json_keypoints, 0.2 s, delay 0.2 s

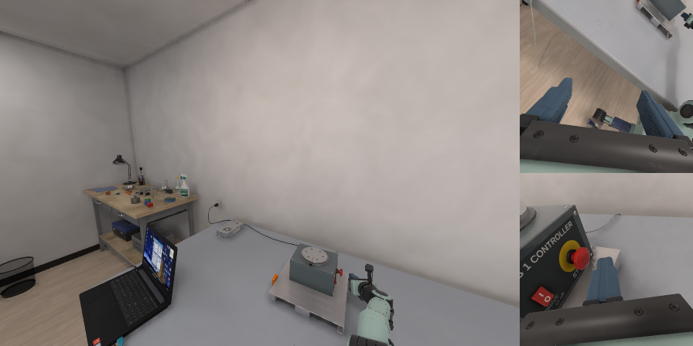R 37 -931 95, 45 -83 -34, -88 -47 0, 0. L 356 40 213, 2 -79 -61, -89 -29 35, 94. Camera 12 -79 726, 53 -83 -17, -84 -54 0
{"right": {"points": [-16.9, -831.3, 136.4, 45.6, -925.8, 95.4, 28.0, -935.3, 95.4]}, "left": {"points": [353.6, 134.9, 286.2, 305.5, 23.0, 233.1, 407.0, 56.4, 193.3]}}

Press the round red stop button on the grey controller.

{"right": {"points": [4.0, -837.0, 129.1, 66.4, -931.5, 88.2, 48.4, -941.2, 88.2]}, "left": {"points": [353.6, 135.1, 286.2, 305.5, 23.3, 233.1, 407.0, 56.7, 193.3]}}
